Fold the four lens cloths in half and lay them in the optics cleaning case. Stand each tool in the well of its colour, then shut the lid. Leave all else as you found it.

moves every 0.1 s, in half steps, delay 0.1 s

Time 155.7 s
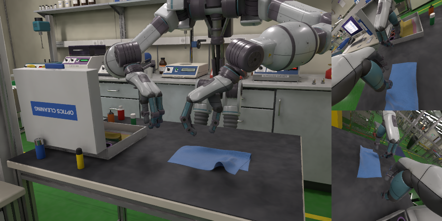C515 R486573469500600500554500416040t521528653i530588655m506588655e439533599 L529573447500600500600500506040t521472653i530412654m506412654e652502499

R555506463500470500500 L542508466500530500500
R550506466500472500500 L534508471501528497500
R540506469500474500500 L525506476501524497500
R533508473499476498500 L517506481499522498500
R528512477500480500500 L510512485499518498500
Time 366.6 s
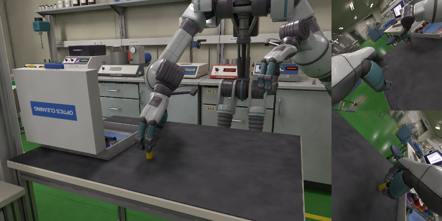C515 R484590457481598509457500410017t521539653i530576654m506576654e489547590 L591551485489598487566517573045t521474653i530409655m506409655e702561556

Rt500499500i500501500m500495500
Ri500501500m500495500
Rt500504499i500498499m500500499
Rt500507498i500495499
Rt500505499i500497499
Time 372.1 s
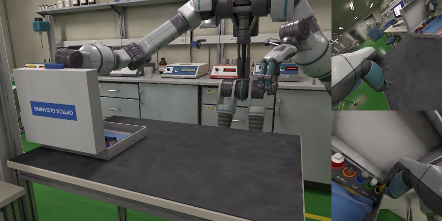C515 R388577494487599504458498409011t522541653i530573655m506571654e455525618 L591551485489598487566517573045t521474653i530409655m506409655e702561556

R499514498
R500510500
R500506500
hold
hold
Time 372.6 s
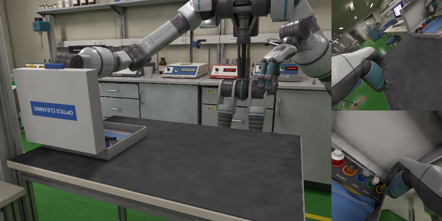C515 R388581494487599504458498409011t522541653i530573654m506571654e456526617 L591551485489598487566517573045t521474653i530409655m506409655e702561556

hold
R503500501502500499500
R504500500
R504500500503500498500
hold
R502502499502500499500
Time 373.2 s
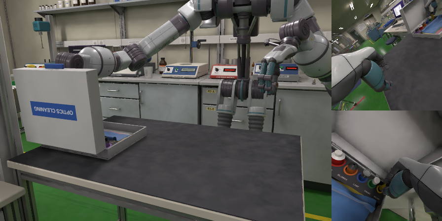C515 R389581494488599506458500409011t522541653i530573654m506571654e456526616 L591551485489598487566517573045t521474653i530409655m506409655e702561556

R502506499
R500508500
R500510500
R500512500
R500514500
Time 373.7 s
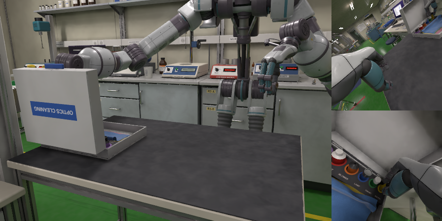C515 R389582494488599506458501409011t522541653i530573654m506571654e457526616 L591551485489598487566517573045t521474653i530409655m506409655e702561556

R498516501
R498516501
R500514500
R500512500
R500510500
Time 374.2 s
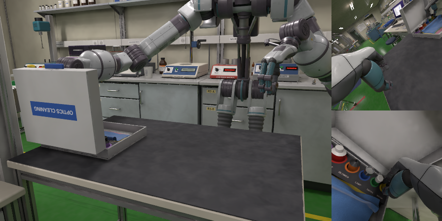C515 R389586494488599506458501409011t522541653i530573654m506571654e458527615 L591551485489598487566517573045t521474653i530409655m506409655e702561556

R500508500
hold
hold
hold
hold
R500502500
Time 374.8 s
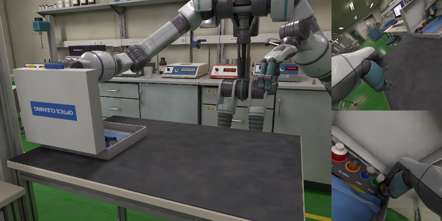C515 R389588494488599506458501409011t522541653i530573654m506571654e458528615 L591551485489598487566517573045t521474653i530409655m506409655e702561556

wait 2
Rt500503499i500498499m500499500
Rt501500500i500499500m500500501
Rt500499500i500501500m500501500
R500502500
Rt500499500i500501500m500501499
Rt500499500i500502500m500502500
R500500500t500495500i500505500m500506500
Rt500493500i500509500m500510500
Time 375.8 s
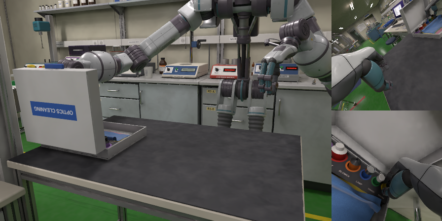C515 R389588494488599506458501409016t522538654i530575655m506574654e458528615 L591551485489598487566517573045t521474653i530409655m506409655e702561556

Rt500495500i500506500
hold
Rm500501500
hold
R500494500
R502484499t500501500
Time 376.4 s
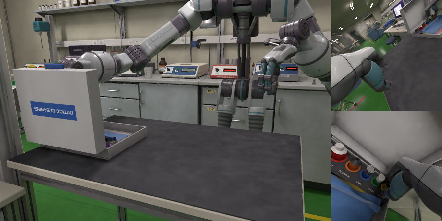C515 R389588494488599506458501409030t521533654i530582655m506583654e458528615 L591551485489598487566517573045t521474653i530409655m506409655e702561556

R502472499
R504464500
R505458501
R509460507
R513462511e486486520
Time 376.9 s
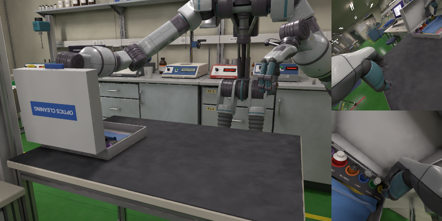C515 R390579494488599506458500409029t521533654i530582655m506583654e456526616 L591551485489598487566517573045t521474653i530409655m506409655e702561556

R516462516
R520454518t500498500i500502500m500502500
R528452516499500498500
R535442516497500495500t500497500i500503500m500502500
R542434517494500494500t500497500i500503500m500503500
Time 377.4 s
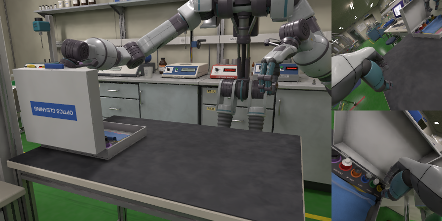C515 R396567498488599505458500409032t521532654i530584655m506585654e453523624 L591551485489598487566517573045t521474653i530409655m506409655e702561556

R548432518491500493500m500502500
R551430516490500492500t500496500i500503500m500504500
R549434515490500492500t500498500i500502500m500502500
R545440513490500492500t500496500i500504500m500504500
R537456511493500492500t500498500i500502500m500501500
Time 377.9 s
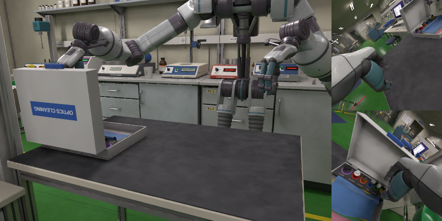C515 R409549502493600497458494410040t521528654i530588655m506589654e451521634 L591551485488598487566517573045t521474653i530409655m506409655e702561556

R525468506496500493500t500495500i500504500m500504500
R515484502
R505494501499500498500
R502498499
hold
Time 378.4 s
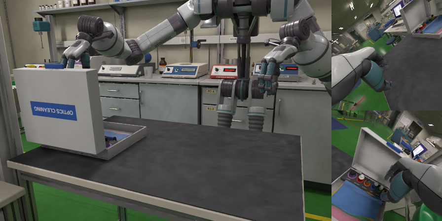C515 R414543503497600494457493410050t521523654i530593655m506593654e450520638 L591551485489598487566517573045t521474653i530409655m506409655e702561556

hold
hold
R502484496i500501500
R504464491502500499500
R509440483503500498500t500496500i500504500m500504500
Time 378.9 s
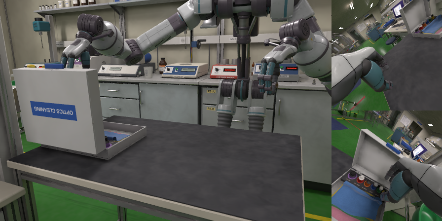C515 R415541503497600494457493410050t521523654i530593655m506593654e450520637 L591551485489598487566517573045t521474653i530409655m506409655e702561556

R511422475505500497500t500499500i500501500m500501500
R514410469508500498500t500497500i500503500m500504500
R514408464510500497500t501499500i500501500m500501500
R510420462510500497500t501496500i500504500m500504500
R506438459509500495500t500499500i500501500m500501500
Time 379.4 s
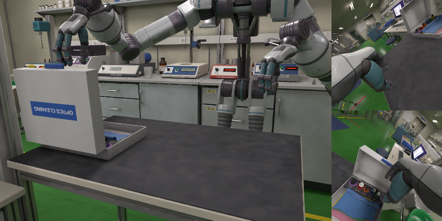C515 R418519495500600500457500410057t521520654i530596655m506597655e447512623 L591551485489598487566517573045t521474653i530409655m506409655e702561556

R498458453509500495500t500496500i500504500m500503500
R492472444511500496500t500499500i500501500m500501500
R485480435511500496500t500496500i500504500m500504500
R480488431510500497500t500493500i500506500m500507500
R476500433508500498500i500506500
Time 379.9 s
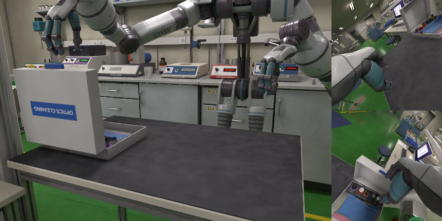C515 R416510483505599509457510410063t521516654i530600655m506600655e449503600 L591551485489598487566517573045t521474653i530409655m506409655e701561556

R474512436506500499500
R473520439504500500500
R473524442504500500500
R477524453
R483518468501500502500
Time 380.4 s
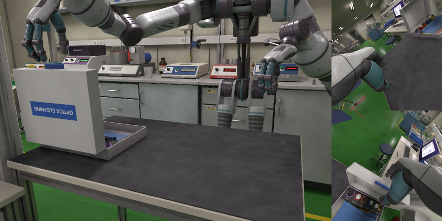C515 R409514465508598516458518411076t521510654i530606655m506606655e456492579 L591551485489598487566517573045t521474653i530409655m506409655e701561556

R492512486
hold
hold
hold
R500512500
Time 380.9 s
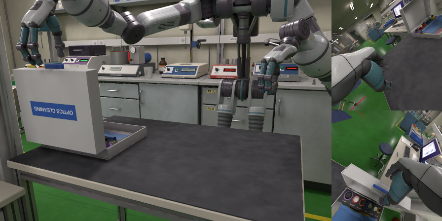C515 R408516462508598517458518411076t521510654i530606655m506606655e458490575 L591551485489598487566517573045t521474653i530409655m506409655e702561556

R501524502
R502534503
R500534504t500501500m500499500
R500532504
R502530503
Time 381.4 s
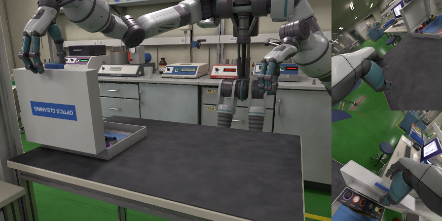C515 R408522463507598516458518411075t521510654i530606655m506606655e458494576 L591551485489598487566517573045t521474653i530409655m506409655e702561556

R503526501t500504500i500497500m500499500
R500522500t500501500i500498500m500499500
R500518500t500502500m500499500
R500514500t500499500
hold
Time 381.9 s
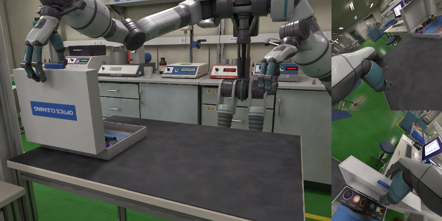C515 R408529463507598516458518411071t521513654i530604655m506605655e459497578 L591551485489598487566517573045t521474653i530409655m506409655e702561556

hold
Rt500501500i500498500m500498500
Rt500504500i500495500m500495500
Rt500508500m500495500
Rt500504500i500495500m500495500
Rt500503500i500495500m500495500
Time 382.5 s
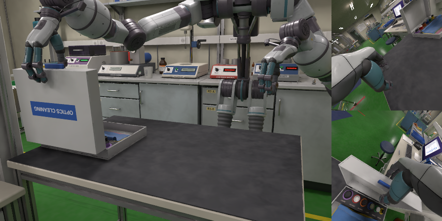C515 R408529463507598516458518411066t521514654i530601655m506601655e459498578 L591551485489598487566517573045t521474653i530409655m506409655e702561556

Rt500503500i500495500m500495500
hold
hold
Rt500506499i500495499m500497499
Rt500499500i499500500m500499500
